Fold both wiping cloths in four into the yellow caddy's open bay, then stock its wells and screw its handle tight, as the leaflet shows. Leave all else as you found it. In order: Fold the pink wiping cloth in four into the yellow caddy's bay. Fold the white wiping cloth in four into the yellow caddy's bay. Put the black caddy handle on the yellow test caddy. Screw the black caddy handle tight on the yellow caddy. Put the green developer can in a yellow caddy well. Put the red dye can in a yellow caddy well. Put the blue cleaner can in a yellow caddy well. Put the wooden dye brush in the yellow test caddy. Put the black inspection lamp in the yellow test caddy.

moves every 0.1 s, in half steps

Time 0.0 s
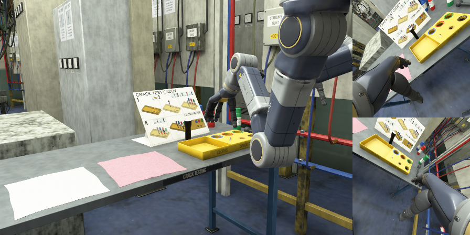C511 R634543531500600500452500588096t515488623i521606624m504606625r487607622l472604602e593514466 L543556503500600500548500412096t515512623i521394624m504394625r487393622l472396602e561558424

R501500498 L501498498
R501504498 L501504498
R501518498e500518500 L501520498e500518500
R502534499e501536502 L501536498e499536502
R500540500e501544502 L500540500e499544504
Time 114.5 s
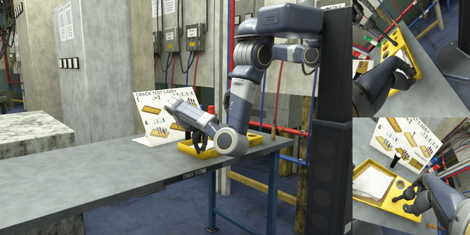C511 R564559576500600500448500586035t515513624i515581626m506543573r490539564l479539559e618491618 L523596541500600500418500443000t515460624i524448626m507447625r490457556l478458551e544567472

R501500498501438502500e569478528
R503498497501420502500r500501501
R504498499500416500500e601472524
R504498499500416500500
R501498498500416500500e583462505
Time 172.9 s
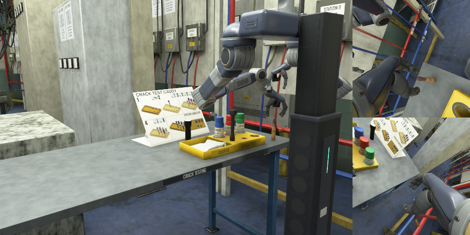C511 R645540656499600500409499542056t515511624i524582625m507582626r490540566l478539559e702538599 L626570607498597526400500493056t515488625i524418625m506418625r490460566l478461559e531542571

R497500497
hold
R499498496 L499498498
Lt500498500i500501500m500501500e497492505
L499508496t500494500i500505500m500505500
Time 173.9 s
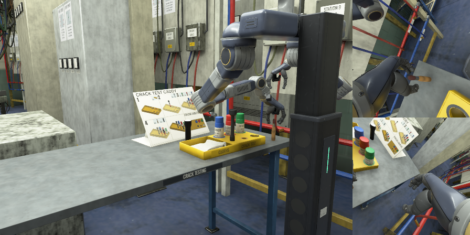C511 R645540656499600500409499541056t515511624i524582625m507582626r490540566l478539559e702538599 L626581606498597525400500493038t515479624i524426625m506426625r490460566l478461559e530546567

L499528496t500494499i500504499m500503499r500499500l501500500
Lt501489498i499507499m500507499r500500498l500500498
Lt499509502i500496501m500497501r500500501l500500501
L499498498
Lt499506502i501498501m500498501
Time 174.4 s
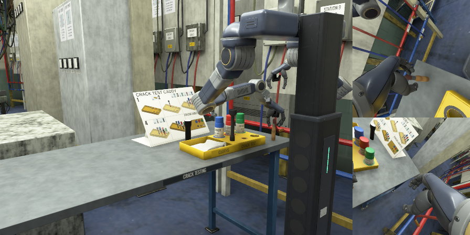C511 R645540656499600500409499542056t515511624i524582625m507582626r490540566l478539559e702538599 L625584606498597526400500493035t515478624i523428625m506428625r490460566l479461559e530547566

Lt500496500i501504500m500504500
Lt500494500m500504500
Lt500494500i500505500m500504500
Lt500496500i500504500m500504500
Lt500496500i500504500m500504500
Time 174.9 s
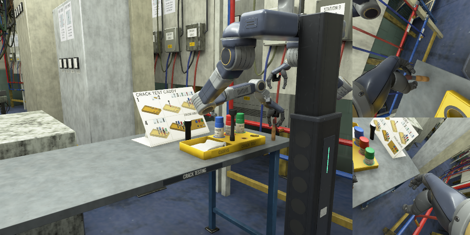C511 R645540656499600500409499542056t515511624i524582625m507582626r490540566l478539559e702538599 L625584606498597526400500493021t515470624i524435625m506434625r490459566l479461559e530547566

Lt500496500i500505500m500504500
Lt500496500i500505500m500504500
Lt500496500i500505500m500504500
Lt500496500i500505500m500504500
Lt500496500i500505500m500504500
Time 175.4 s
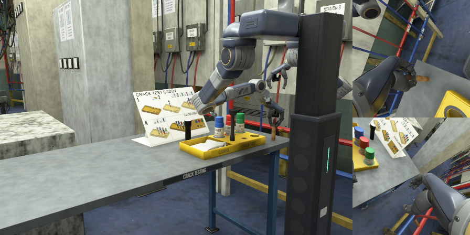C511 R645540656499600500409499541056t515511624i524582625m507582626r490540566l478539559e702538599 L625584606498597526400500493009t515465625i524442626m506440625r490459566l479461559e530547566

Lt500499500i500505500m500504500
Lt500497499i499501500m500501500
Lt501491497i499503499m500502499r500500499l500500499
Lt501485495i498505498m500504498r500500497l500500497
Lt501485495i498507497m500506497
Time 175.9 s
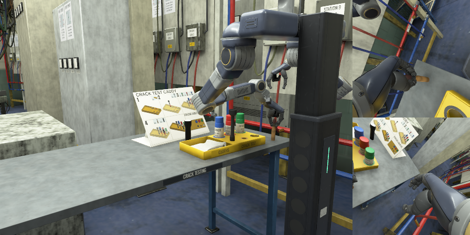C511 R645540656499600500409499541056t515511624i524582625m507582626r490540566l478539559e702538599 L625584606498597526400500493006t515463624i524444626m506441625r490460564l479460557e530547566

Li498508497m500507497r500500497l501499497
Lr500500497
Lr500500497l501499498
Li499506498r500500497l500500498
L501482498
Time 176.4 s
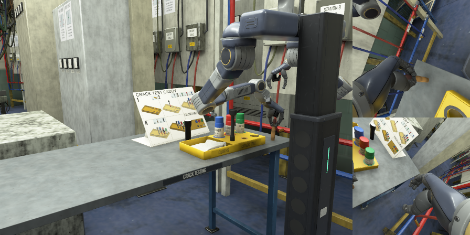C511 R645540656499600500409499542056t515511624i524582625m507582626r490540566l478539559e702538599 L625583606498597525400500493005t515463624i524444625m506441625r490460559l479459554e530547566

L499458498r500499497l500500498
L489434493500492500500
L477420486500480500500e488476516
L462436476500466500500r499499499l500499499e482488501
L445466470500452500500
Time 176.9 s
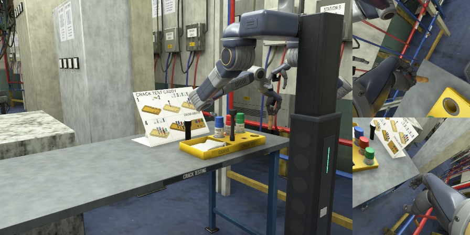C511 R645540656499600500409499542056t515511624i524582625m507582626r490540566l478539559e702538599 L619567603494597525403500475005t515463624i524444625m506441625r490458557l479459552e527543568

L438490466501444502500
L437500464499442502500m499508496r500499499
L437504464498442501500
L435504465500442500500
L435504465501442502500
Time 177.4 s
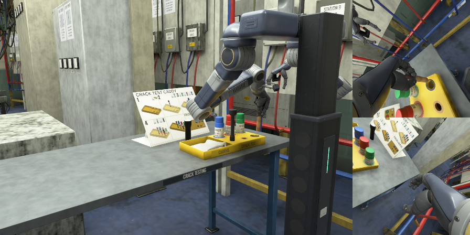C511 R645540656499600500409499542056t515511624i524582625m507582626r490540566l478539559e702538599 L601567594482597518431500428005t515463624i524445625m506441625r490457556l478458551e524552556

L436504467499442502500
L436504467499442502500e504518470
L435506465499442502500e504516472
L443510471499450502500
L458516477499464502500
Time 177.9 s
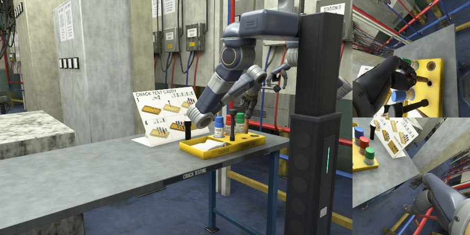C511 R645540656499600500409499541056t515511624i524582625m507582626r490540566l478539559e702538599 L585569586476597506474500404005t515463624i524445625m506441625r490457556l478458551e524558546

L475514485501478502500
L489508493501490502500
hold
L499500496499500502500
L499500496
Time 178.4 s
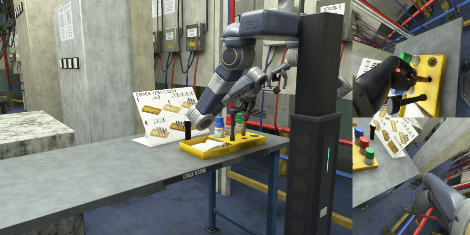C511 R645540656499600500409499542056t515511624i524582625m507582626r490540566l478539559e702538599 L583570585474597504481499402005t515463624i524445625m506441625r490457556l478458551e524559544

hold
hold
hold
L497506497500500492500
L496510495502500485500
hold
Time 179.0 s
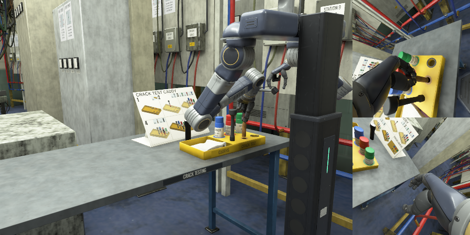C511 R645540656499600500409499541056t515511624i524582625m507582626r490540566l478539559e702538599 L582572584481598504481501402005t515463624i524445625m506441625r490457556l478458551e521559539

L499502496501500496500
hold
hold
hold
L499498496
hold
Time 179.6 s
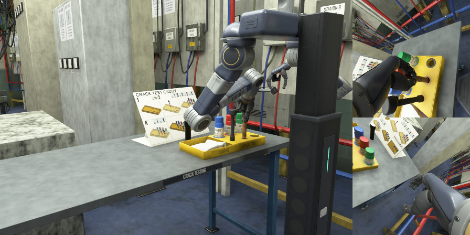C511 R645540656499600500409499542056t515511624i524582625m507582626r490540566l478539559e702538599 L582572584481598504481501402005t515463624i524445625m506441625r490457556l478458551e521559538

hold
hold
L499510498
L499520498
L499526498
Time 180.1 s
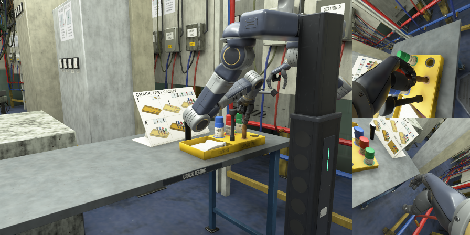C511 R645540656499600500409499541056t515511624i524582625m507582626r490540566l478539559e702538599 L582575584481598504481501402005t515463624i524445625m506441625r490457556l478458551e520559537

L499530498
L499534496
L499534496
L499522498
hold
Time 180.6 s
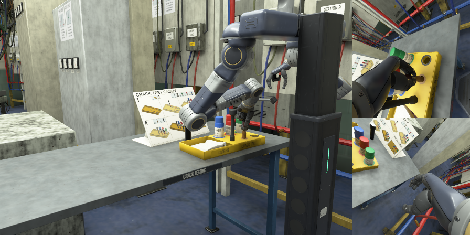C511 R645540656499600500409499541056t515511624i524582625m507582626r490540566l478539559e702538599 L582582585481598505481501402005t515463624i524445625m506441625r490457556l478458551e516558534

hold
Lt501490497i499504498m500505498
Lt500497499i500502499m500502499
Lt500501500i500499500m500499500
Lt500502500i500498500m500498500
Lt500503500i500496500m500497500
Lt500504500i500495500m500496500
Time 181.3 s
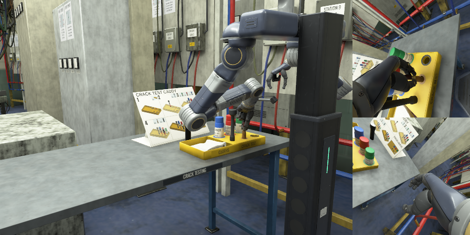C511 R645540656499600500409499541056t515511624i524582625m507582626r490540566l478539559e702538599 L582582584481598504481501402010t515465624i524443625m506439625r490457556l478458551e516558534

Lt500512500i500486500m500488500r500500503l500501502
Lt500519500i500480500m500481500r500501504l500502505
Lt500519500i500481500m500483500r500502507l500501504
Lm501491500r500501504
Lr500499503l500500502
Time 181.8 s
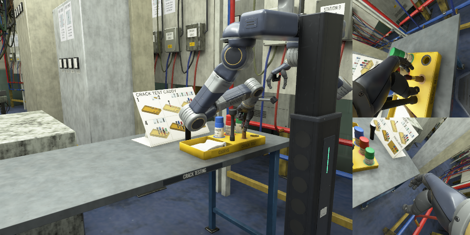C511 R645540656499600500409499541056t515511624i524582625m507582626r490540566l478539559e702538599 L582582585481598504481501402055t515488624i524419625m506418625r490459563l478460556e516558534

Lr500500502
Lr500501503
Ll501500502
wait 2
L499494496l500501501
L499472496
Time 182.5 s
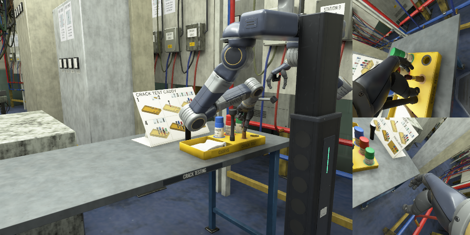C511 R645540656499600500409499541056t515511624i524582625m507582626r490540566l478539559e702538599 L582582584481598504481501402056t515489624i524418625m507418625r490460566l479460559e516558534

L499446498
L499422502e541514532
L490412509e540506551
L473424527499500498500e516492545
L454444549499500496500
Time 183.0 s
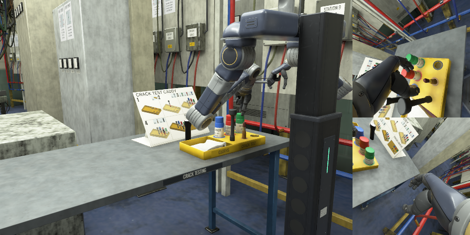C511 R645540656499600500409499542056t515511624i524582625m507582626r490540566l478539559e702538599 L579561589483598504480501402056t515489624i524418625m507418625r490460566l478461560e523559543

L440472564498500494500
L433494568498500494500
L426506566500500494500
L424508560500500494500
L417510550500498492500e475494464
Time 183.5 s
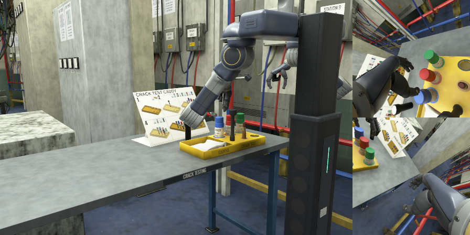C511 R645540656499600500409499541056t515511624i524582625m507582626r490540566l478539559e702538599 L560561607489599502480499402056t515489624i524418625m507418625r490460566l478461560e516557538

L409510537500500492500
L401510519500500494500
L401508502500500494500
L402508487500500494500
L403508476498500494500
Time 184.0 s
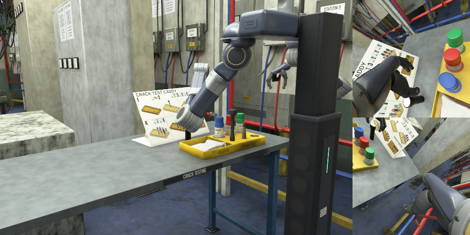C511 R645540656499600500409499541056t515511624i524582625m507582626r490540566l478539559e702538599 L533564610495600501480500402056t515489624i524418625m507418625r490460566l478461560e512557525

L404508472498498494500
L408508471498498494500e492496459
L428514475499500496500
L451520483499500498500
L476514490499500498500
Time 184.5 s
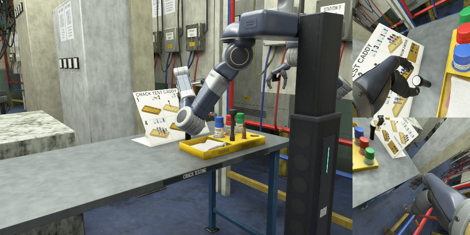C511 R645540656499600500409499542056t515511624i524582625m507582626r490540566l478539559e702538599 L514568604500600500481500402056t515489624i524418625m507418625r490460566l478461560e512557515

L493504496
L499500498
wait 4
L501500498
hold
hold
hold
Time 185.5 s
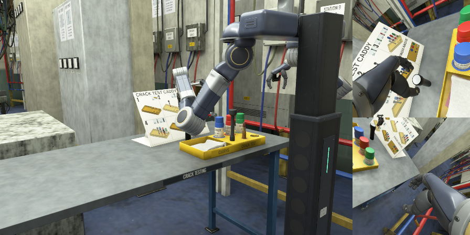C511 R645540656499600500409499541056t515511624i524582625m507582626r490540566l478539559e702538599 L514568604500600500481500402056t515489624i524418625m507418625r490460566l478461560e512558514

L502518499
L502538499
L500544500
L499540498
L499524498
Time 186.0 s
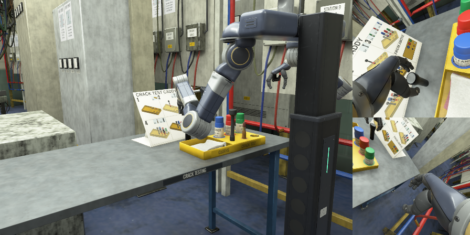C511 R645540656499600500409499541056t515511624i524582625m507582626r490540566l478539559e702538599 L514577604500600500480500402056t515489624i524418625m507418625r490460566l478461560e518561512

hold
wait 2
Lt500495500i499505500m500505500
hold
Lt500495500i500505500m500505500
Lt500496500i500505500m500505500
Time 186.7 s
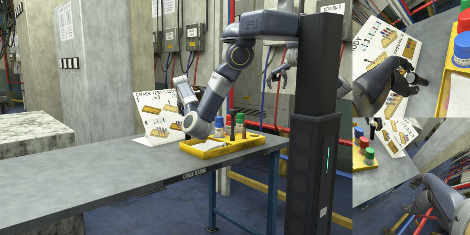C511 R645540656499600500409499541056t515511624i524582625m507582626r490540566l478539559e702538599 L514578604500600500481500402047t515485624i523423625m507423625r490460566l478461560e518562512

Lt500496500i500505500m500505500
Lt500496500i500505500m500505500
Lt500496500i500504500m500505500
Lt500496500i500504500m500505500
Lt500495500i500504500m500505500
Lt500501500i500504500m500499500
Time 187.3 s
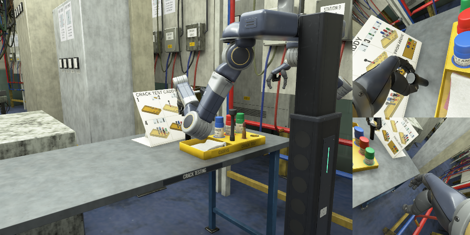C511 R645540656499600500409499542056t515511624i524582625m507582626r490540566l478539559e702538599 L514578604500600500481500402033t515479625i524431625m507431626r490460566l478461560e518562512

Lt500498500i500501500m500501500
Lt501481495i499507498m499509497r500500499l501500499
Lt503465489i498514496m499516494r500500497l501500497
hold
Lt503468489i498516495m500517493r500500497l501500497
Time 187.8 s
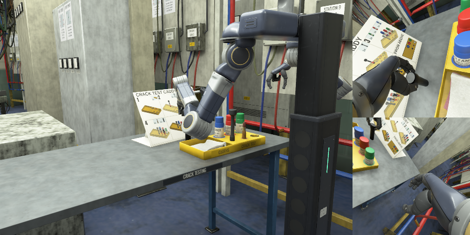C511 R645540656499600500409499541056t515511624i524582625m507582626r490540566l478539559e702538599 L514578604500600500481500402030t515476624i524432625m506431625r490460563l479461557e518562512

Lt503468489i498517495m500518493r500500497
Lt503467488r500500497l501499498
Lt503466487r500500497l500500498
Lt504465486i497517494m499519492r500500497l500500498
L501484498t504464486i497518494l500500498
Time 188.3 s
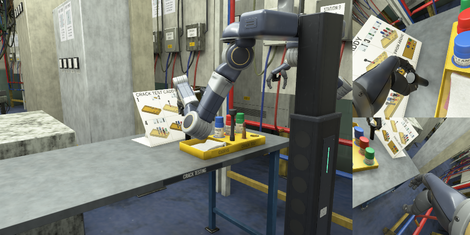C511 R645540656499600500409499541056t515511624i524582625m507582626r490540566l478539559e702538599 L514577604500600500481499402029t515476624i524433625m507431625r491460559l479461553e518562512

L501456498t504463486m499520492r500499498l500499498
L499426498t504462485i497519494
L499404498t505460483i497520493m498521491l500499499e437454527
L501394498t505457481i497522492m498523490r499499499l500499499e432444533
L501392498e436440538
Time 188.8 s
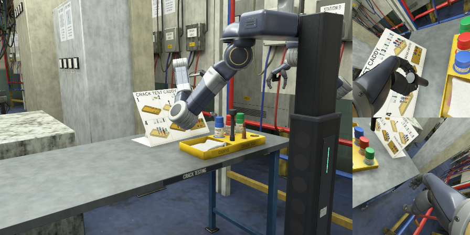C511 R645540656499600500409499542056t515511624i524582625m507582626r490540566l478539559e702538599 L514555604500600500481500402029t515476624i524433625m505432625r490459557l478459551e506552518

L510396497r499499499l500499499e445440541
L526400496500502500500r500498499e455440545
L552422493500506500500e469452545
L583456490500508500500e487474541
L600484487500508500500
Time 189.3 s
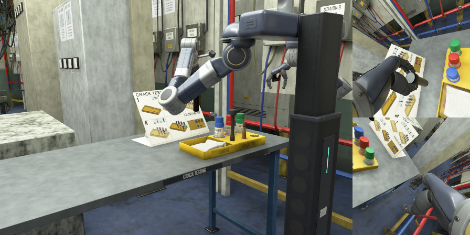C511 R645540656499600500409499542056t515511624i524582625m507582626r490540566l478539559e702538599 L528535603499600500476500403028t515476624i525433625m505432625r490457556l478458550e496539529

L605498488500510500500
L604506486499510498500
L604508486499510498500
L605506488500510500500
L605506488500510500500
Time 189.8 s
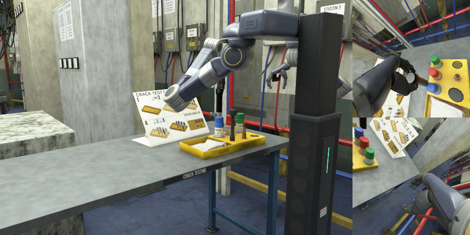C511 R645540656499600500409499542056t515511624i524582625m507582626r490540566l478539559e702538599 L557537600499600500467499405028t515476624i525433625m505432625r490457556l478458550e500539543

L606508485500508500500e526484567
L606508485500508500500
L604506486499510498500
L604506486499510498500
L596516486500510500500
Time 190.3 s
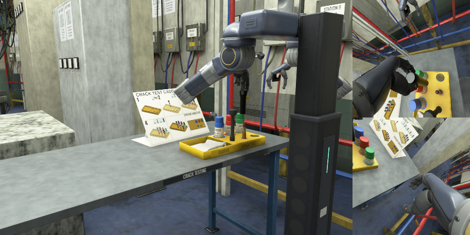C511 R645540656499600500409499541056t515511624i524582625m507582626r490540566l478539559e702538599 L583539597499600499460499408028t515476624i525433625m505432625r490457556l478458550e511534563

L584530488502508499500
L564544490501506498500
L539554492e514526492
L519560494e499530475
L505562496e491534463
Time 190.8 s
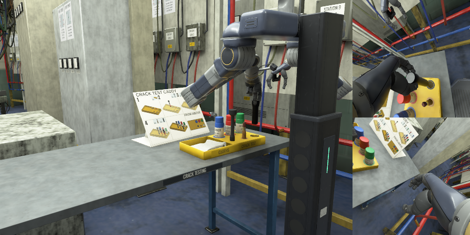C511 R645540656499600500409499541056t515511624i524582625m507582626r490540566l478539559e702538599 L598554596499600499456499410028t515476624i525433625m505432625r490457556l478458550e519539566

L499562496500502500500e490534459
L499556496e491530461
L501540496e494520473
L499518498
L499504498
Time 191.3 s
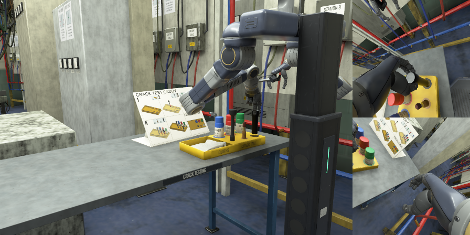C511 R645540656499600500409499541056t515511624i524582625m507582626r490540566l478539559e702538599 L598565596499600499455499410028t515476624i525433625m505432625r490457556l478458550e516545558

hold
hold
hold
L499510496
L500522494t504458481i496522491
L501528496
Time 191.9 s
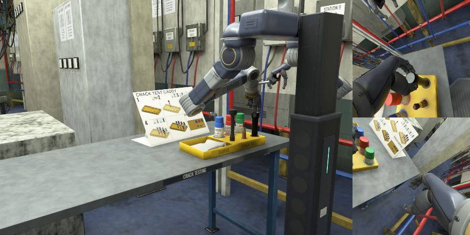C511 R645540656499600500409499542056t515511624i524582625m507582626r490540566l478539559e702538599 L598568595499600499455499410029t515476624i524433625m505432625r490457556l478458550e516547556

L501528496
L499534498
L499538498
L499524496
hold
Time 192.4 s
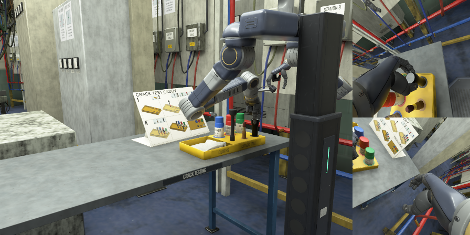C511 R645540656499600500409499541056t515511624i524582625m507582626r490540566l478539559e702538599 L598576595499600499455499411029t515476624i523433625m505432625r490457556l478458550e516550550

hold
L499498498
hold
hold
L498498499
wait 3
L499500498t501477494i498511497m501512496
Lt501500500i500501500m500501500
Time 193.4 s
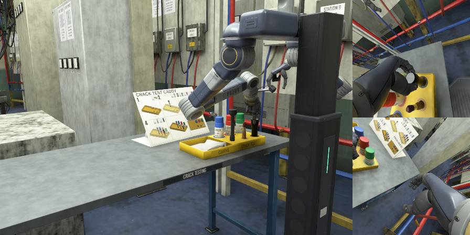C511 R645540656499600500409499541056t515511624i524582625m507582626r490540566l478539559e702538599 L598576596499600499455499410029t515476624i523433625m505432625r490457556l478458550e515550550

Lt500501500i500499500m500499500
Lt500502500i500497500m500497500
Lt500502500i500496500m500496500
Lt500507499i500492500m500492500r500501502l500501501
Lt500511499i500487500m501488499r500503503l501502505
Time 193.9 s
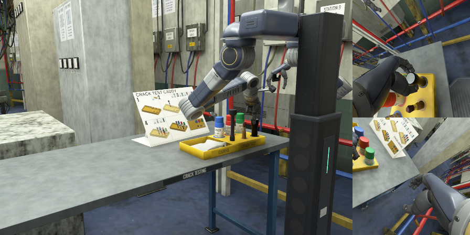C511 R645540656499600500409499541056t515511624i524582625m507582626r490540566l478539559e702538599 L598576596499600499455499410040t515482624i524428625m505426626r490457556l478459551e515550550

Lt500508500i500490500m501492500r500502506l500501504
Li500495500m501496500r500501504l501502504
Lt501500500l500501504
Lr500500502l501501504
L499498496t500499500r500500502l500500503
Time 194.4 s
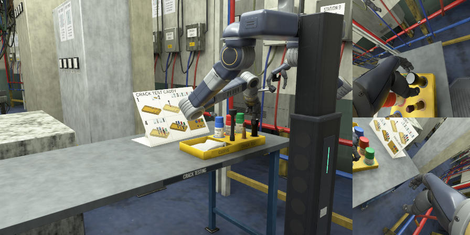C511 R645540656499600500409499542056t515511624i524582625m507582626r490540566l478539559e702538599 L598576596499600499455499410056t515489624i524418625m506418625r490460562l478461557e515550550

L499484496r500500502e497492511
L499460498r500500502e502482527
L490436503r500500502e499476534
L473420508r500500502e491468532
L458416512e480462525
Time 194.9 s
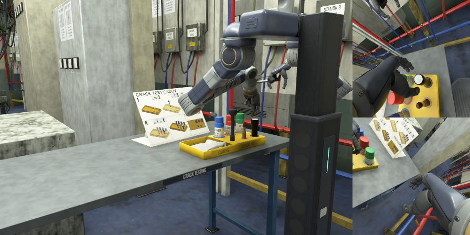C511 R645540656499600500409499542056t515511624i524582625m507582626r490540566l478539559e702538599 L595564597499600499456499410056t515489624i524418625m506418625r490460566l478461559e514545556

L447418518e471458515
L441422520
L439424520
L440424522
L440424522
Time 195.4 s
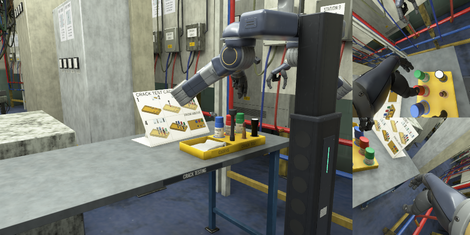C511 R645540656499600500409499541056t515511624i524582625m507582626r490540566l478539559e702538599 L580542603499600499455499411056t515489624i524418625m506418625r490460566l478461559e507534559

L445430518
L455442516
L469460509
L488482501
hold
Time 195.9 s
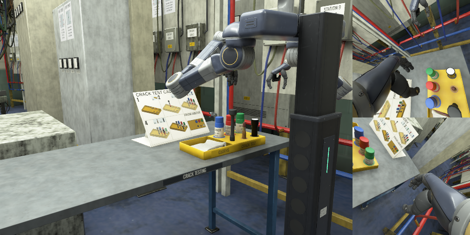C511 R645540656499600500409499542056t515511624i524582625m507582626r490540566l478539559e702538599 L570529607499600499455499411056t515489624i524418625m506418625r490460566l478461559e503527560

hold
hold
hold
L499500496
hold
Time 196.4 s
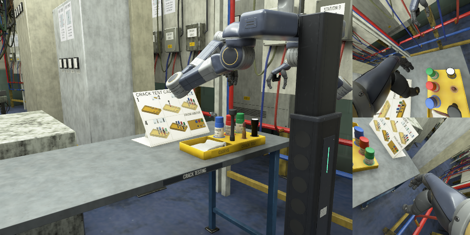C511 R645540656499600500409499542056t515511624i524582625m507582626r490540566l478539559e702538599 L570529607499600499455499410056t515489624i524418625m506418625r490460566l478461559e503527560

hold
hold
hold
hold
hold
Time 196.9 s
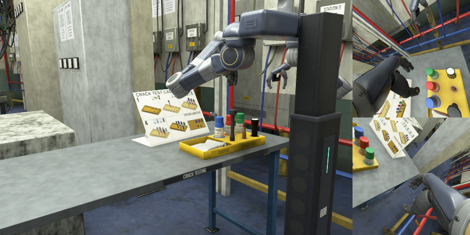C511 R645540656499600500409499541056t515511624i524582625m507582626r490540566l478539559e702538599 L570529607499600499455499410056t515489624i524418625m506418625r490460566l478461559e503527560

done
